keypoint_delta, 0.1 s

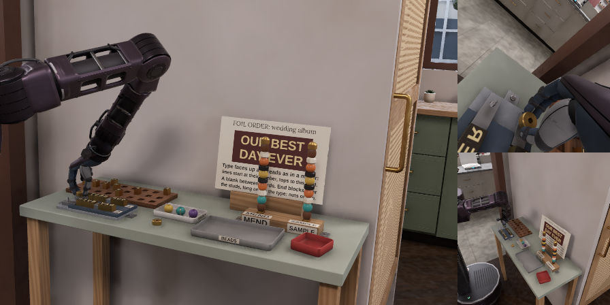R -383 430 1389, 0 100 0, -85 0 53, 16, tips 11 25 104, 20 53 105, 6 54 105, -9 36 47, -18 35 43. Base. Camera 462, 1 21 98, 100 -5 0

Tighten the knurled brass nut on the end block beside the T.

R500499501490501510510501490t500502500i500499500m500499500r500500500l500500500 B500500500
